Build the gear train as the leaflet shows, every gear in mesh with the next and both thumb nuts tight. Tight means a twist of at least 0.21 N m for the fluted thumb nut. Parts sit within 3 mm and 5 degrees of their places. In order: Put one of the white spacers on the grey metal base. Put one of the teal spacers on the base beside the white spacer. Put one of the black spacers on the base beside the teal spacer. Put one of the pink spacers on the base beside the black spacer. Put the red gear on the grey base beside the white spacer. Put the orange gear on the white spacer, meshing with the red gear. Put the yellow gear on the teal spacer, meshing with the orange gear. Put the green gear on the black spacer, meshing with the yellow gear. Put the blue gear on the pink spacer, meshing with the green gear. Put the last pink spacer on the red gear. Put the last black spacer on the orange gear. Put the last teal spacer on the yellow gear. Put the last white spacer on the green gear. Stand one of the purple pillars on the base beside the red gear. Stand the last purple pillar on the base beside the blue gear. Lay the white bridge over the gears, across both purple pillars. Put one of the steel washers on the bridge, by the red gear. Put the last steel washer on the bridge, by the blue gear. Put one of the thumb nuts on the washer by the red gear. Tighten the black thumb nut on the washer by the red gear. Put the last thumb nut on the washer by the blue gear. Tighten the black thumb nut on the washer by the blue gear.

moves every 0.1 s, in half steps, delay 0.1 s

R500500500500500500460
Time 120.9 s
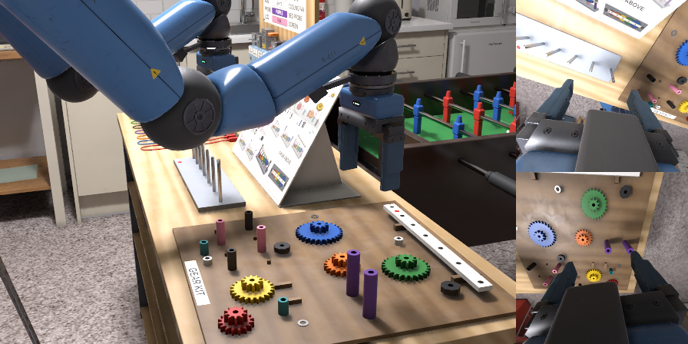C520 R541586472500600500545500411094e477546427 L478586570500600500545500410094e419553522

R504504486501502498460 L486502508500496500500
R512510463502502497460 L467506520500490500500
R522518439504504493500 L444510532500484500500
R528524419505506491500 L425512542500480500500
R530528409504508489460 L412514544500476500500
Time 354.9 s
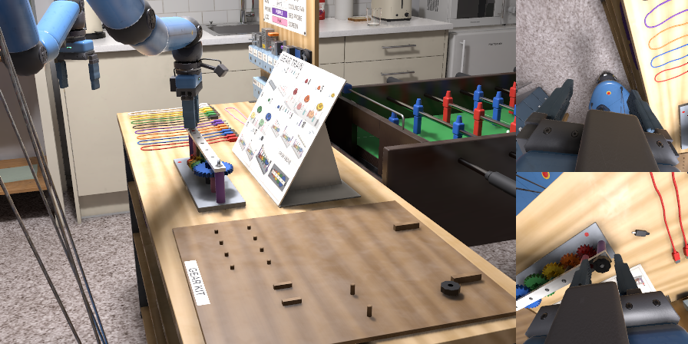C520 R456608636500600500509500600036e438534560 L372594689501600500595500468094e365558613

R500500500
hold
hold
R500500500500524500500
R500500500500568500500
R500500500500598500500
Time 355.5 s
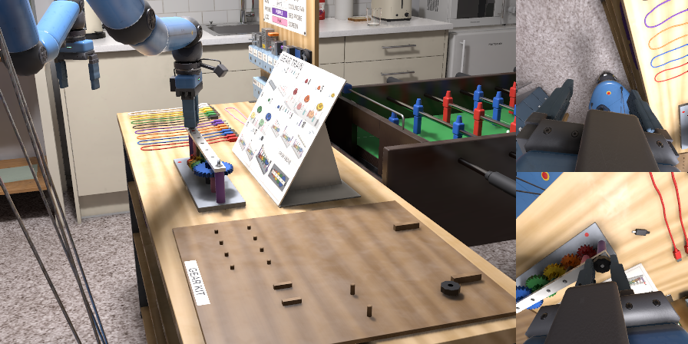C520 R456608636500600500516500599028e438534560 L372594689501600500595500468094e365558613

R500500500500606500500
R500500500500608500500
R500500500500608500500
R500500500500608500500
R500500500500608500500
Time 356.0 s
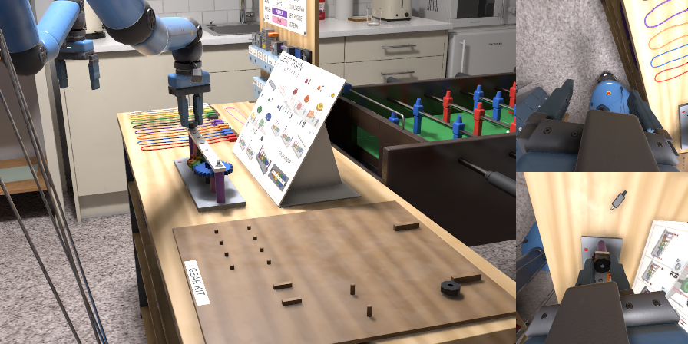C520 R456608636500600500591500541028e438534560 L372594689501600500595500468094e365558613

R500500500500606500500
R500500500500606500500
R500500500500608500500
R500500500500608500500
R500500500500608500500
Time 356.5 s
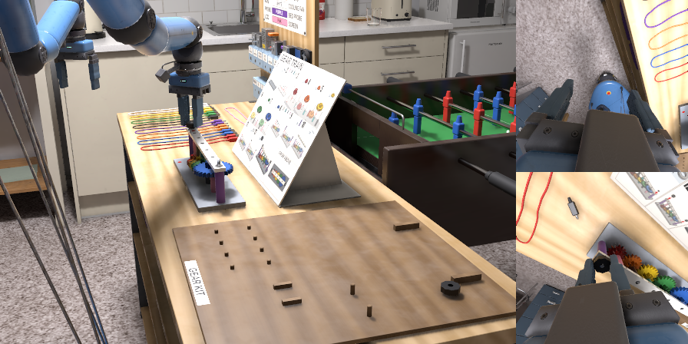C520 R456608636500600500577500436028e438534560 L372594689501600500595500468094e365558613

R500500500500608500500
R500500500500608500500
R500500500500608500500
R500500500500608500500
R500500500500608500500
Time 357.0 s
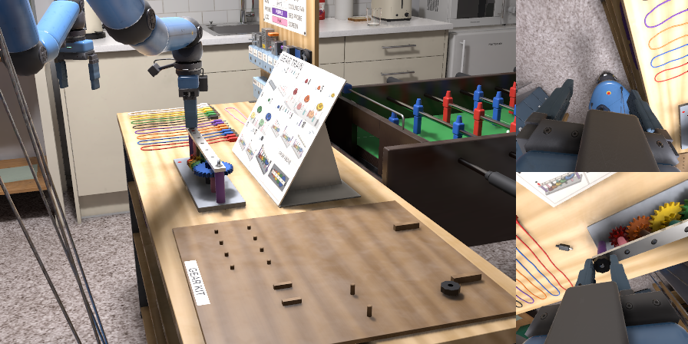C520 R456608636500600500485500401028e438534560 L372594689501600500595500468094e365558613

R500498500500584500500
R500498500500542500500
hold
hold
R500498500500528500500
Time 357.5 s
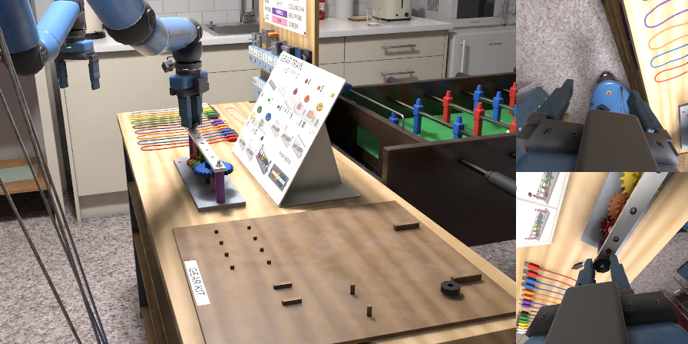C520 R456608636500600500441500419028e438534560 L372594689501600500595500468094e365558613

R500498500500552500500
R500500500500560500500
R500500500500558500500
R500500500500536500500
R500500500500512500500
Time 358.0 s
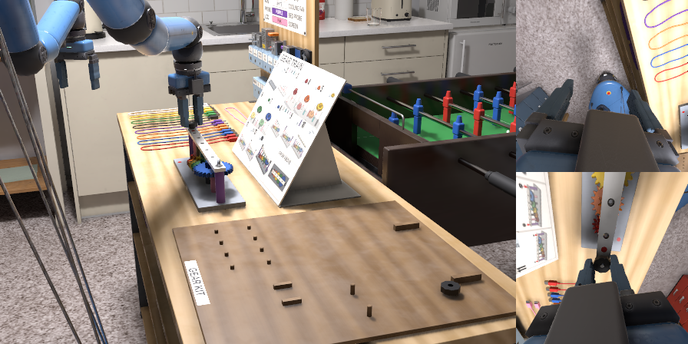C520 R456608636500600500413500451028e438534560 L372594689501600500595499468094e365558613

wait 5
R501502498
hold
hold
R501502498500502500514
R501502498500502500509
hold
hold
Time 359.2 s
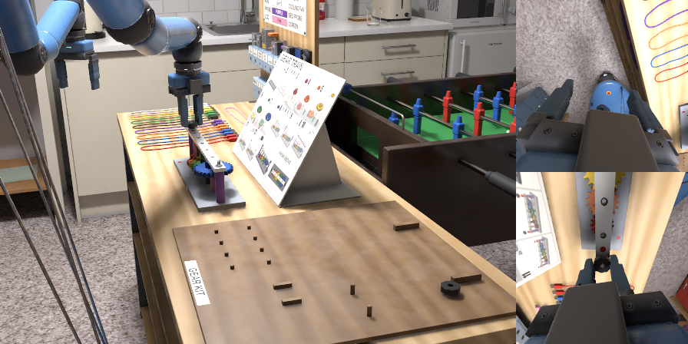C520 R456608636500600500412500453028e438534560 L372594689501600500595499468094e365558613

hold
hold
R500488497
R501468493500498500500
R505462484500492500500
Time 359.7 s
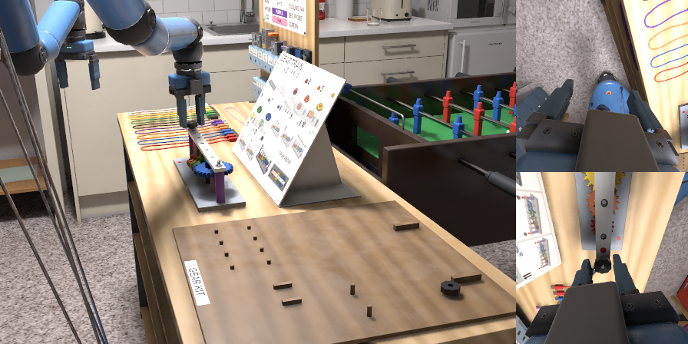C520 R457607636500600500411500454037e438535558 L373594689501600500595500468094e365558613

R512472469500488500500
R521484450500480500504
R530494429500470500500
R536502414500464500500
R540508409497462500500
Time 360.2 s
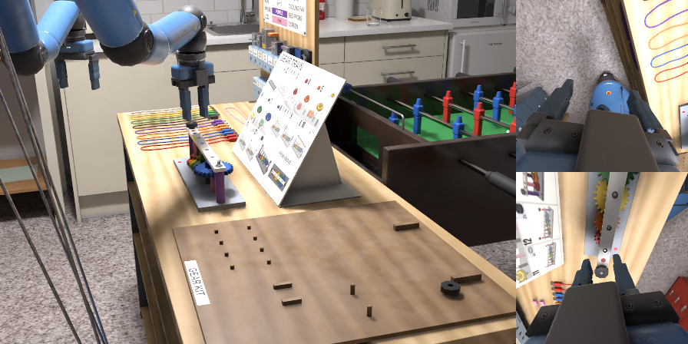C520 R462601623500600501422501437041e438547543 L372594689501600500595499468094e365558613

R541508408497462500500
R543508409500462500500
R546508412500462500500
R547508413498462499500
R549508414498462499500
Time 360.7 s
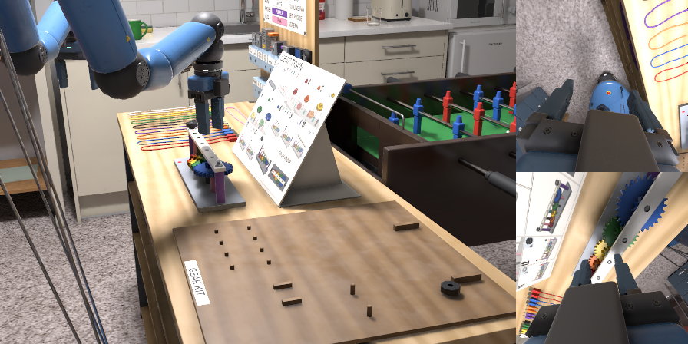C520 R474603598500600501450501414041e438556525 L372594689501600500595499468094e365558613

R551508415498462499500
R554506418498462499500
R555506419498462499500
R558508421500462500500
R560512423499462502500
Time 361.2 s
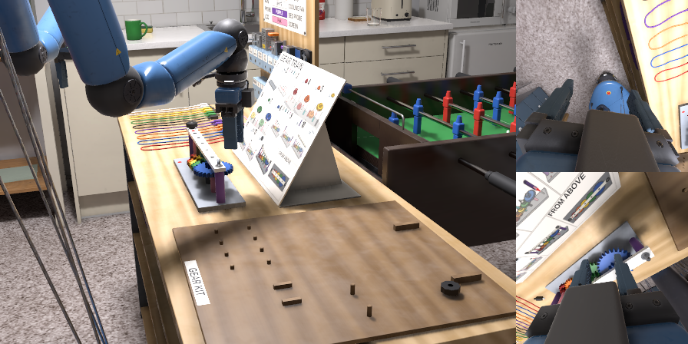C520 R487605577500600501480501402041e438559515 L372594689501600500595499468094e365558613

R564514423498462499500
R568514426498462499500
R570514430498462499500
R571516434498462499500
R575516436498462499500
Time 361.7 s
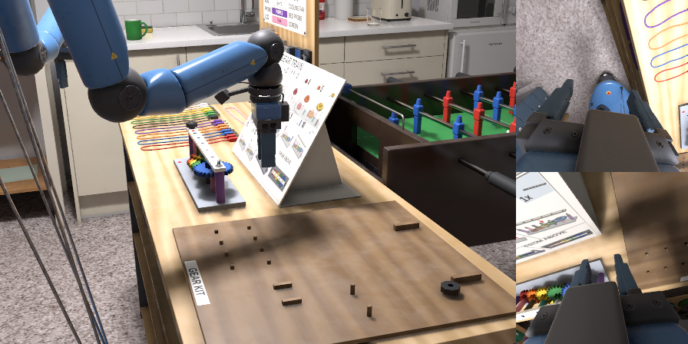C520 R505609556500600501516501401041e441559509 L372594689501600500595499468094e365558613

R578516439500462500500
R580516443500462500500
R583516445500462497500
R585514449500462497500
R587514453498462499500
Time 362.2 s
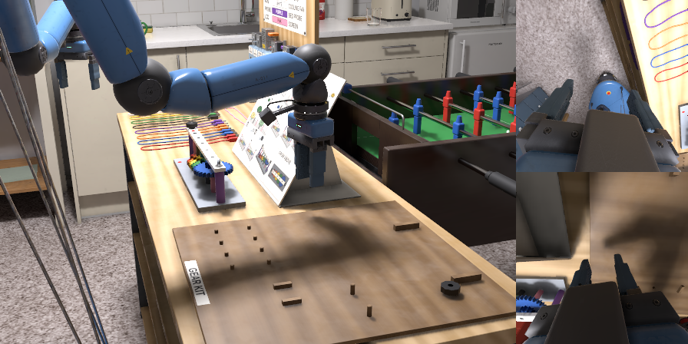C520 R527614540500600501550501414041e453556508 L372594689501600500595499468094e365558613

R589514457498464499500
R590514459501464498500
R580512466501466498500
R564510476498472499500
R541504486498484499500
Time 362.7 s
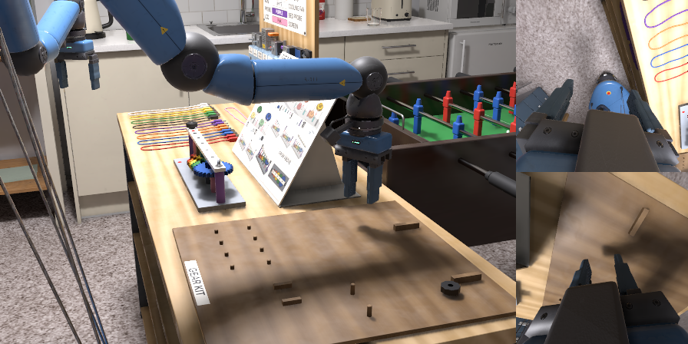C520 R552618527499600501578501438041e477543508 L373594689501600500595500468094e365558613

R516500495500494497500
hold
R499498502
R500498500500500500500
hold
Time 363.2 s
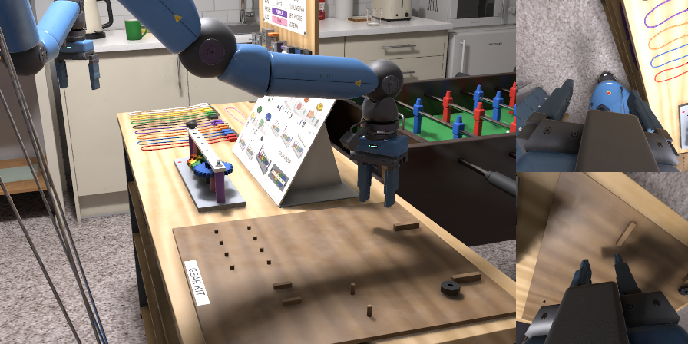C520 R555619526500600500581500442041e479541508 L372594689501600500595499468094e365558613

hold
B500498500
B498492500
B495484500
B492475500
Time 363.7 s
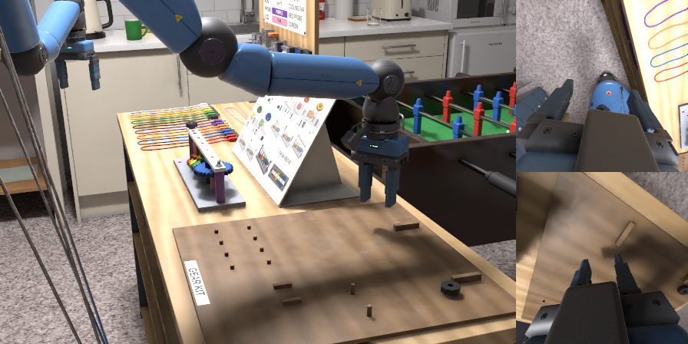C520 R556619525500600500581500442041e480541507 L373594688501600500595499468094e365558612

B489468500
B487461501
R501500496 B486456501
B485453500
B484451500
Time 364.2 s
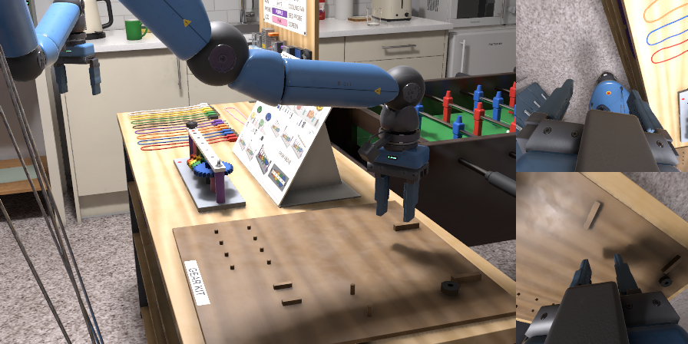C520 R561619506500600500581500442041e486541489 L378594669501600500595499468094e370558593

B485451501
B485451501
B485454500
B486458500
B489463500
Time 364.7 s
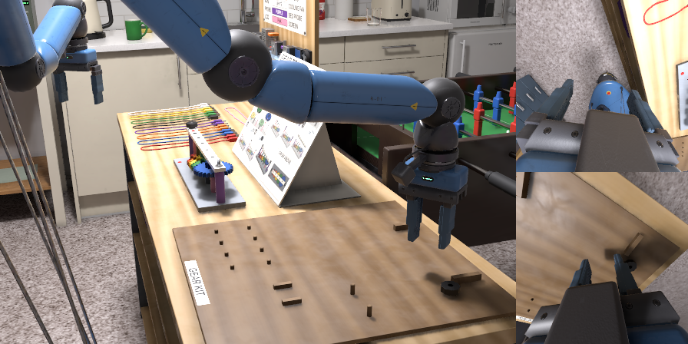C520 R570619477500600500581500442041e495541457 L387593639500600500595500468094e380558561

B491470500
B493478500
B495486500
hold
hold
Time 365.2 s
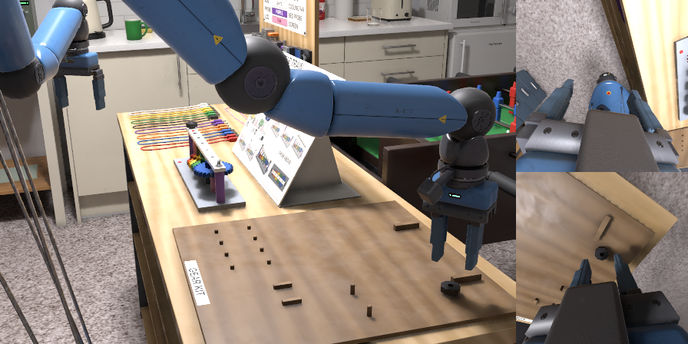C520 R574619464500600500581500442041e498541447 L391593627500600500595500468094e383558551

hold
hold
hold
hold
R499518494
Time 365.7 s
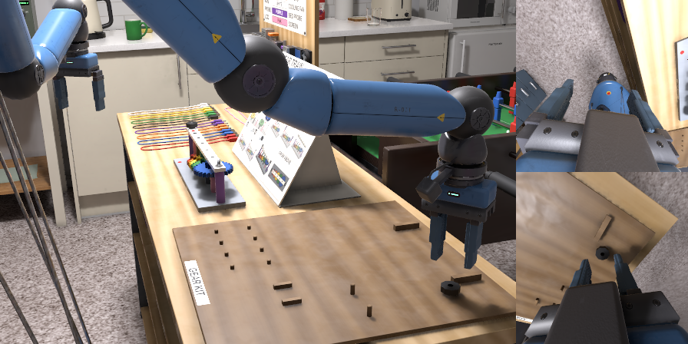C520 R574618465500600500582500442041e498541447 L390594627501600500595499468094e383558551

R496536495
R497544498
R500542500
R500534500
R500524500
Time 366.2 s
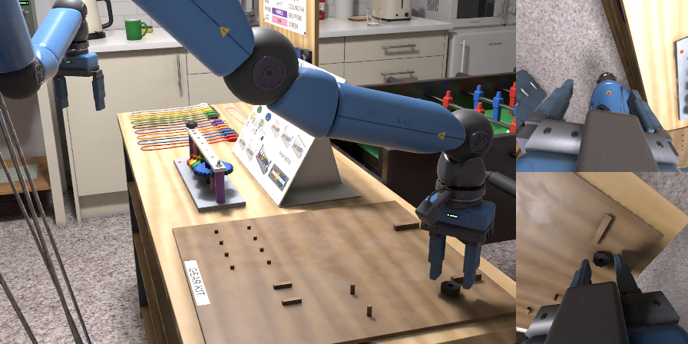C520 R573628464500600500582500442041e502538447 L390594627501600500595499468094e383558551

R498514499
hold
R500502500
R500500500500500500460
hold
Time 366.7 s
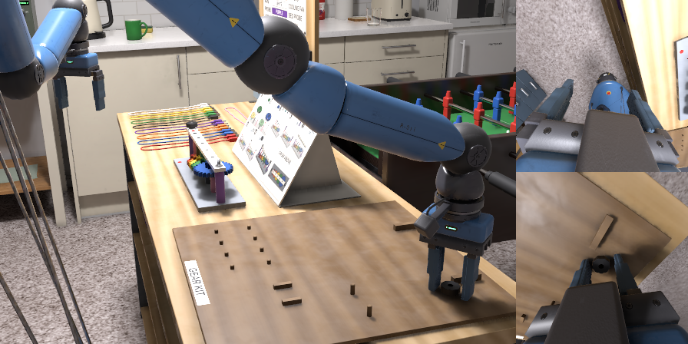C520 R573631464500600500581500442041e505535448 L391594627501600500595500468094e383558551

hold
hold
hold
hold
hold
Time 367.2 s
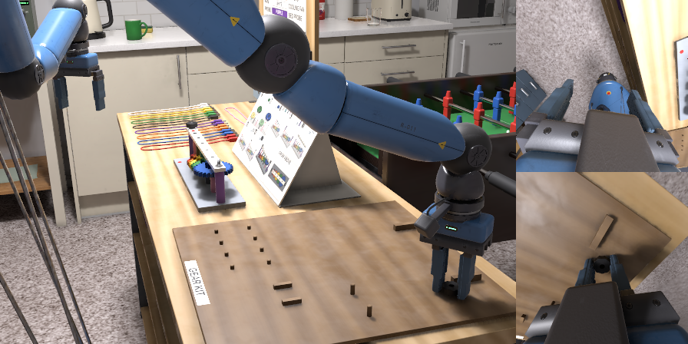C520 R573631464500600500581500442028e505535448 L391594627501600500595500468094e383558551

hold
R499476502
R498454503500498500500
R490452510500494500500
R481458518500490500500
R467468533500482500500
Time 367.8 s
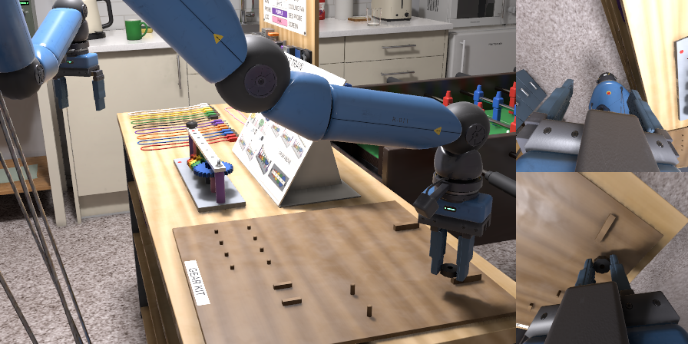C520 R572623465500600500583500445028e498541447 L391594627500600500595500468094e383558551

R454478546500472500500
R443484557499466502500
R438486563500464503500
R437486565502464501500
R435486564500462500500
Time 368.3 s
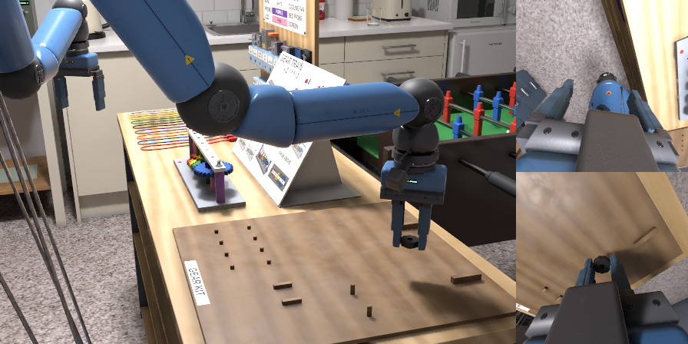C520 R558617480500600500595500470028e485549450 L391594627500600500595500468094e383558551

R436486562500462500500
R438486563502464501500
R438486563502464501500
R437486565500462500500
R437486565500462500500
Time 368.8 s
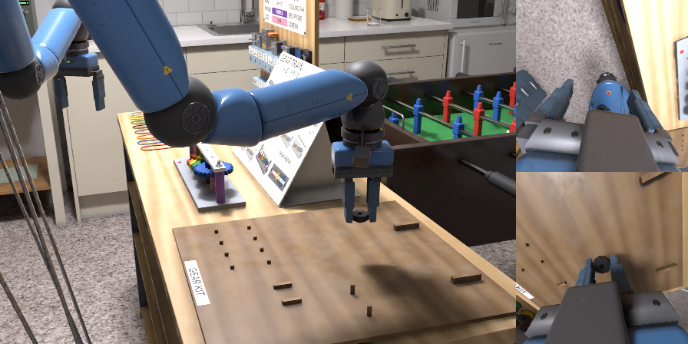C520 R541613497500600500600500505028e474554454 L391594627500600500595500468094e383558551

R438486563502464501500
R436486562500464503500
R436486562499464502500
R438484563500464500500
R438486563502462501500
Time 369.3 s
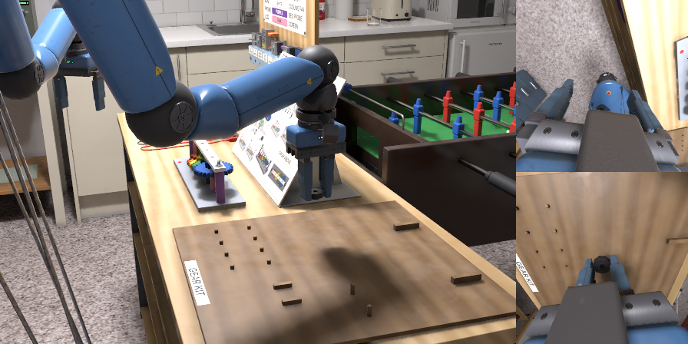C520 R521609517500600500590500543028e466555459 L391594627500600500595500468094e383558551

R438486563502462501500
R438484563500464500500
R438484563500464500500
R438486563502464501500
R437486565502464501500
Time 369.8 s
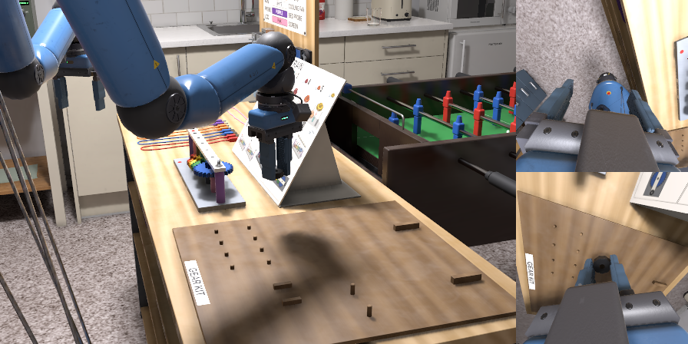C520 R506606532500600500572500569028e462554465 L390594627500600500595500468094e383558551

R437486565500462500500
R438486563500462500500
R438484563502464501500
R438486563502464501500
R439490559500464500500
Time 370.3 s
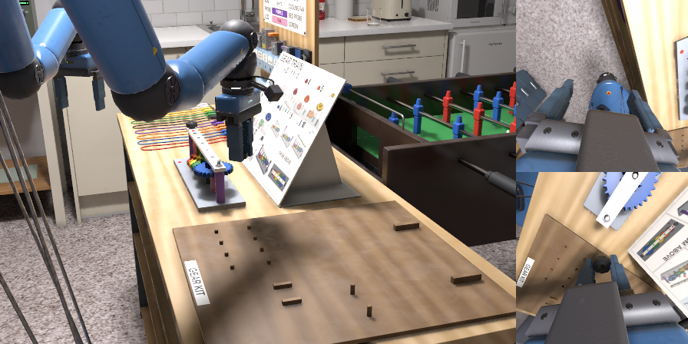C520 R487601552500600500540500592028e458549477 L390594627500600500595500468094e383558551

R449496549500472500500
R465504536502480501500
R482504519502488501500
R495500506
hold
